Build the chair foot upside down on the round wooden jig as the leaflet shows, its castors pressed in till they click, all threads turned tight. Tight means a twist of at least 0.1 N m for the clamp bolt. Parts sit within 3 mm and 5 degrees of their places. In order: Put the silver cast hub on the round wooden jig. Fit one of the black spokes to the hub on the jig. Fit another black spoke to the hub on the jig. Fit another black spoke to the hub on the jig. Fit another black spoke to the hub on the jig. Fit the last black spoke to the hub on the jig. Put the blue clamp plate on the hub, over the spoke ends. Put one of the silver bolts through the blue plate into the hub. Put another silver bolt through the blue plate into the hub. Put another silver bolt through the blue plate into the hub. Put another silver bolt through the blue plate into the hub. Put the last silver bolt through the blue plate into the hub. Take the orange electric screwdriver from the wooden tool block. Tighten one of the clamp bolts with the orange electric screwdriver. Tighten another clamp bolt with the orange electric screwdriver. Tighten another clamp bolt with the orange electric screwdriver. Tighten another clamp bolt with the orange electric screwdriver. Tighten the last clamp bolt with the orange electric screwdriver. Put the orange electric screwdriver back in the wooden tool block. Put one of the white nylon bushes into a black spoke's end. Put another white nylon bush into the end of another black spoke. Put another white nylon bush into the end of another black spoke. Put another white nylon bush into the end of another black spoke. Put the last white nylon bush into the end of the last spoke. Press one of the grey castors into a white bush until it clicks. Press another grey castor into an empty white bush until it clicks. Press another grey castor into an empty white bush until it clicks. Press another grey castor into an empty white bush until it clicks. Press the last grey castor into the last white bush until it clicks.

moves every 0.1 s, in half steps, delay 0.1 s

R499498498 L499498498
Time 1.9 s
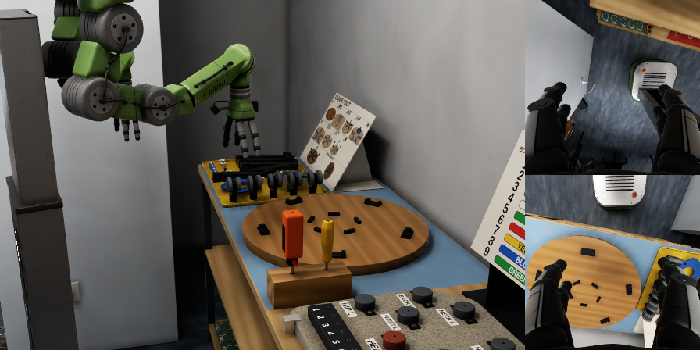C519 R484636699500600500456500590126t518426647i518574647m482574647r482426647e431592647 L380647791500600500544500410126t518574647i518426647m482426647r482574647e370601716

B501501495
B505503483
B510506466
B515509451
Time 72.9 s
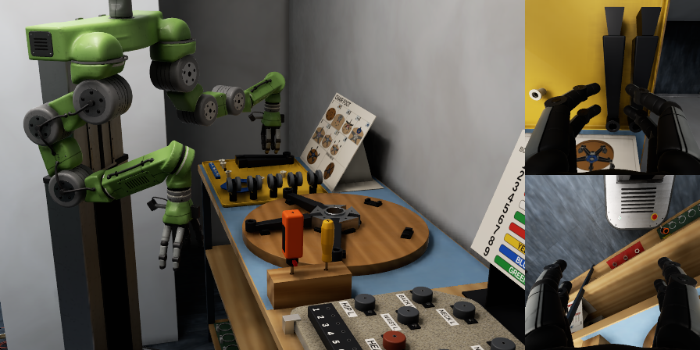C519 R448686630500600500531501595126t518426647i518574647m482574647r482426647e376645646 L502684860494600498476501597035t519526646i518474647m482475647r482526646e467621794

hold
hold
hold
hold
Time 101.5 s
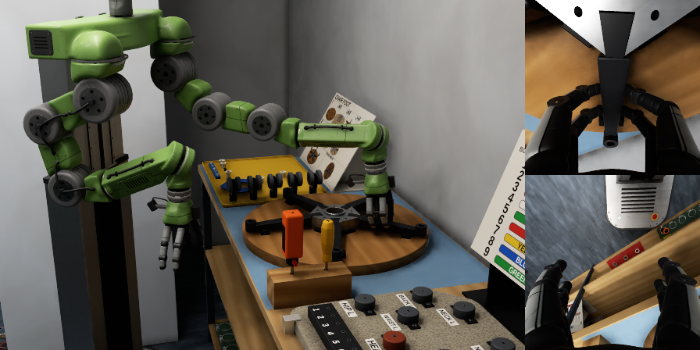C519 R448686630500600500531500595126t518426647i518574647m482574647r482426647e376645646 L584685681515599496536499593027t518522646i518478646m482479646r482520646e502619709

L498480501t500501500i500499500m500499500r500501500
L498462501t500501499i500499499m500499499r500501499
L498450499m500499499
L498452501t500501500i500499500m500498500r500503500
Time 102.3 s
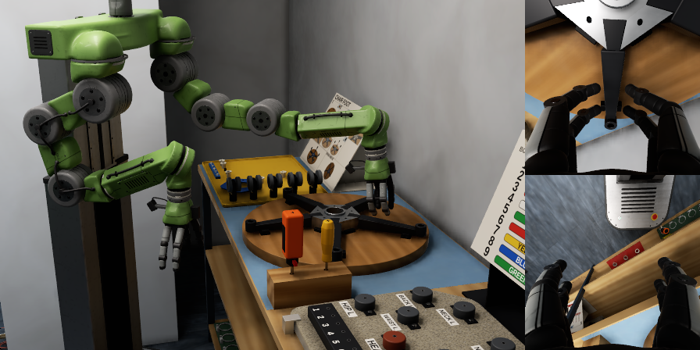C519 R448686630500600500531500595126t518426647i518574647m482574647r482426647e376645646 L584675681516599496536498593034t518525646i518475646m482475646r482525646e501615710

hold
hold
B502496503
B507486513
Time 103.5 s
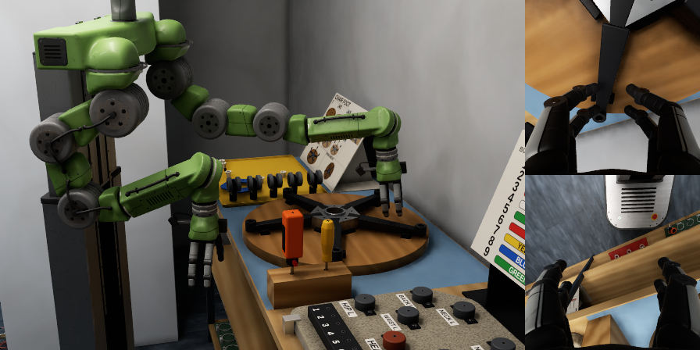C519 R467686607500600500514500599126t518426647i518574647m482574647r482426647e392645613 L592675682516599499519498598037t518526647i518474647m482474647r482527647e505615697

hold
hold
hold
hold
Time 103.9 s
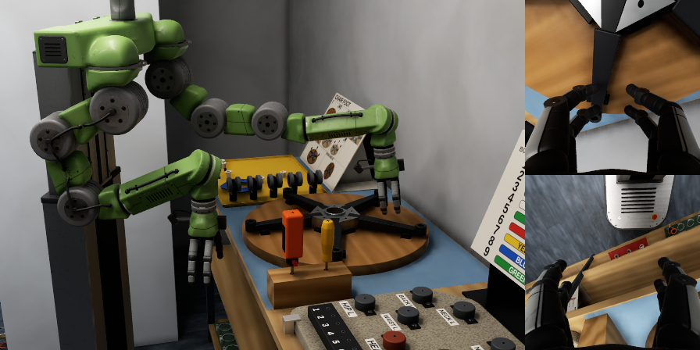C519 R466686610500600499513501599126t518426647i518574647m482574647r482426647e392645612 L591674684516599498519499598037t518526647i518474647m482474647r482527647e505615697

hold
hold
hold
L496480507500498500500t500501500i500498500m500498500r500501500
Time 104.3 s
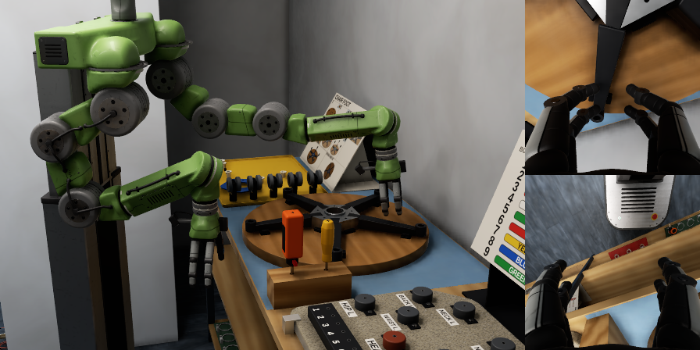C519 R466686609500600500513500599126t518426647i518574647m482574647r482426647e392645612 L591675683516599499519498598037t518526647i518474647m482474647r482527647e505615697

L495462511500496500500t500507500i500493500m500493500r500507500
L490452522500490500500t500512500i500487500m500487500r500512500
L480456538499484502500t500516500i500484500m500484500r500516500
L467464555498478501500t500517500i500482500m500482500r500518500
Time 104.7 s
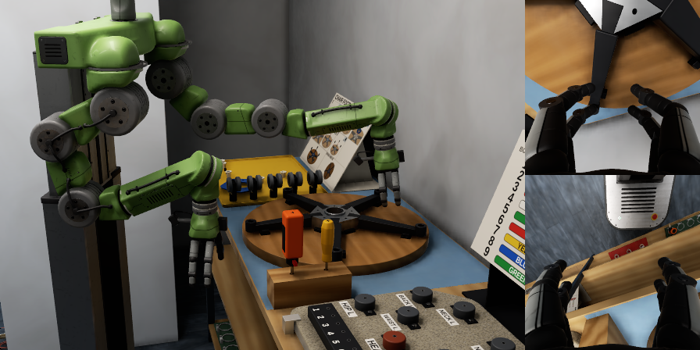C519 R466686609500600500513500599126t518426647i518574647m482574647r482426647e392645612 L590667687516599499514499599055t518536647i518465647m482465647r482535647e504613698

L457472571497474503500t500517500i500482500m500482500r500518500
L444480587499474504500t500517500i500482500m500482500r500518500
L438486593499478504500t500515500i500482499m500482499r500518499
L435492597499486504500t500519499i500482499m500482499r500518499
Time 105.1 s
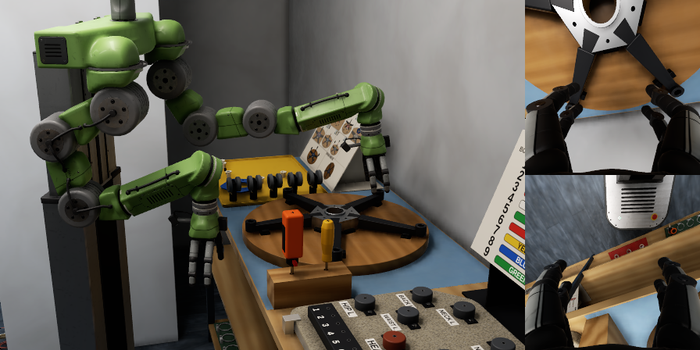C519 R466686609500600500513500599126t518426647i518574647m482574647r482426647e392645612 L580662703515599501496500600100t518558647i518442647m482442648r482558647e497615705

L435492599498496506500t500517498i500482497m500482497r500518497
L437492599498504506500t500513497i500487497m500487496r500513496
L441490600499510504500t500507497
L444490603499514504500t500504498
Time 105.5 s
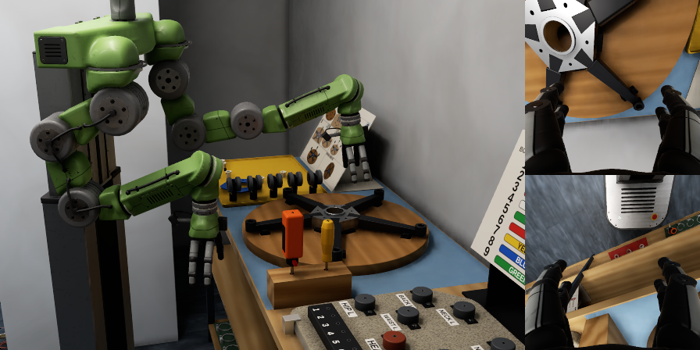C519 R466686609500600500513500599126t518426647i518574647m482574647r482426647e392645612 L568660724513599499494501600126t518578645i518422644m482422644r482578644e487619714

L444490603498512506500
L446492604500504506500t500499500m500499500
L450496605501494504500t500499500
L452496605501486504500
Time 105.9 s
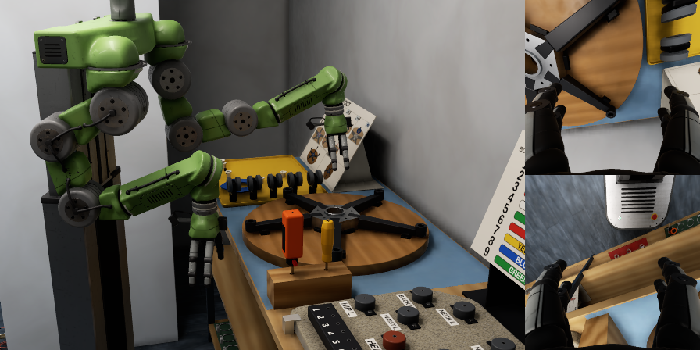C519 R466686609500600500513500599126t518426647i518574647m482574647r482426647e392645612 L557658746510599498500502600126t518580643i518421644m482420643r482580643e481619724

L450498605499480504500e484500543
L450500605499468502500e485502542
L450506605501456502500e485500542
L447508600501448504500e486496540
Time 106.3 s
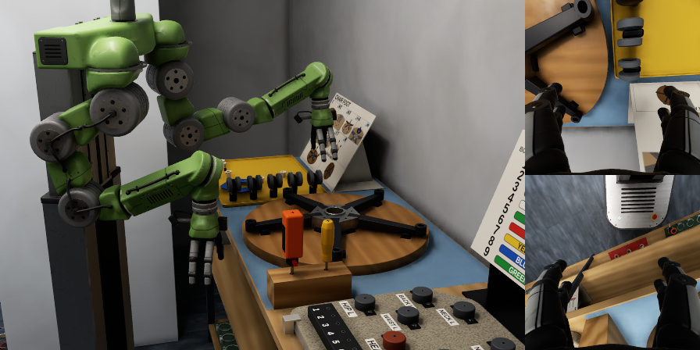C519 R466686609500600500513500599126t518426647i518574647m482574647r482426647e392645612 L547659769509600499480503598126t518580643i518421644m482420643r482580643e477619733

L441510592501448504500e482500537
L442510580501450502500
L440510571499454502500
L432510555499464502500
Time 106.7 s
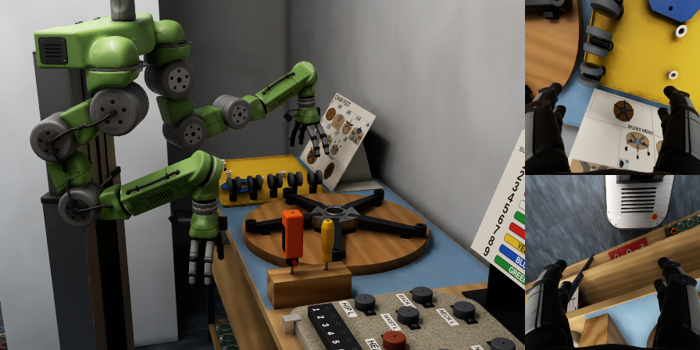C519 R466686609500600499513501599126t518426647i518574647m482574647r482426647e392645612 L535661789506600501445503584126t518580643i518421644m482420643r482580643e474618741

L421512541501474502500
L414514527501482504500
L411514518499490504500
L403516506499500504500
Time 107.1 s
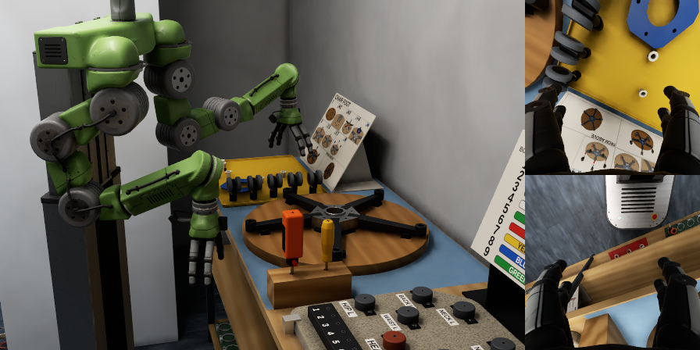C519 R466686609500600499513501599126t518426647i518574647m482574647r482426647e392645612 L519665798504600501431502572126t518580643i518421644m482420643r482580643e466620743

L395522497499506504500
L392528486499512504500
L394534478499518504500
L403542475499520504500
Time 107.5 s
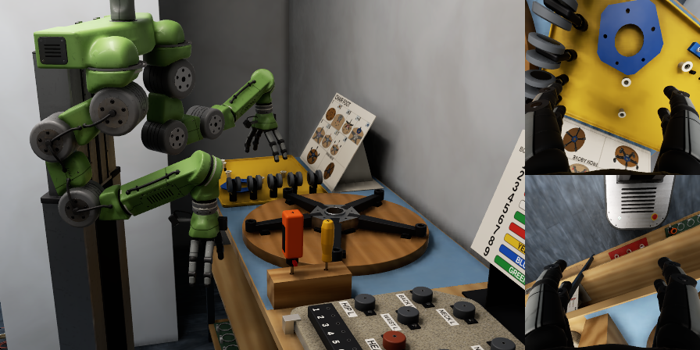C519 R466686609500600499513501599126t518426647i518574647m482574647r482426647e392645612 L496670798503600501435501576126t518580643i518421644m482420643r482580643e453626737

L416548472499518504500
L436552475499514504500
L456554480499512504500
L474550487
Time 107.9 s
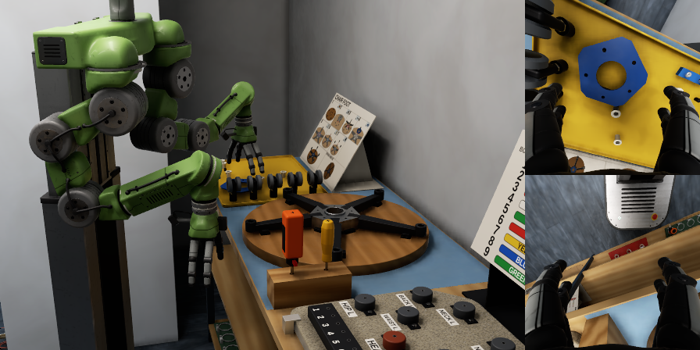C519 R466686609500600499513501599126t518426647i518574647m482574647r482426647e392645612 L480680793501600500444500583126t518580643i518421644m482420643r482580643e443634728

L487540493499504502500
L495524497
hold
hold
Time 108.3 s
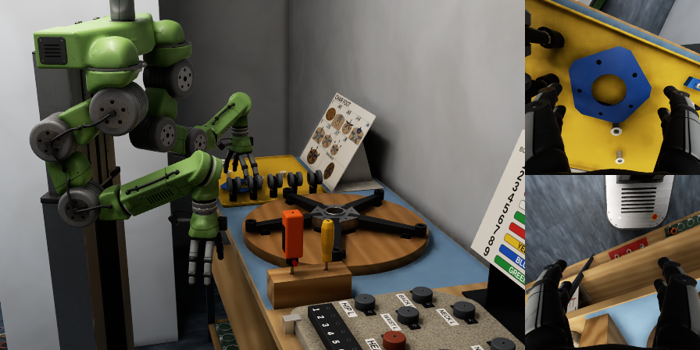C519 R466686609500600499513501599126t518426647i518574647m482574647r482426647e392645612 L477688792500600500447500585126t518580643i518421644m482420643r482580643e441639725

L499498498
L499500498
L499514496
L500528492
L500532494501500498500
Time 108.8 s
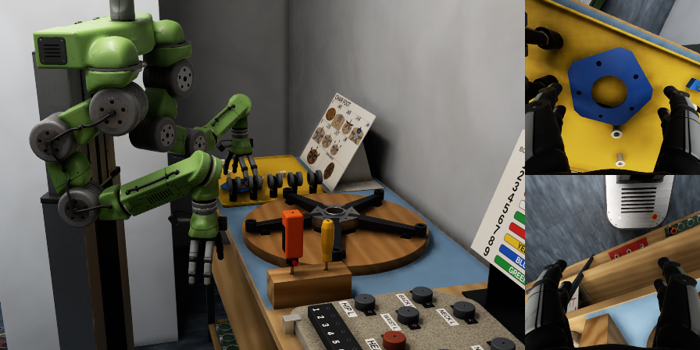C519 R466686609500600499513501599126t518426647i518574647m482574647r482426647e392645612 L477690791500600500447500585126t518580643i518421644m482420643r482580643e441639725

L499526496
L499514498
hold
hold
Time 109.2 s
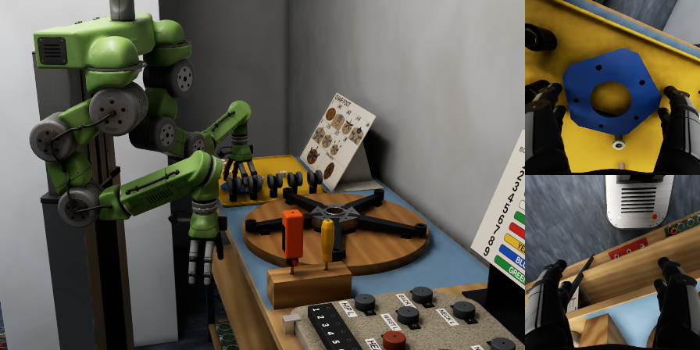C519 R466686609500600499513501599126t518426647i518574647m482574647r482426647e392645612 L477695790501600500447500585126t518580643i518421644m482420643r482580643e440642723

hold
hold
L500500500
L502500499
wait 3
L498500499t500494504i500506503m500506504r500496503
L498502499t500489504i500511503m500512504r500491504
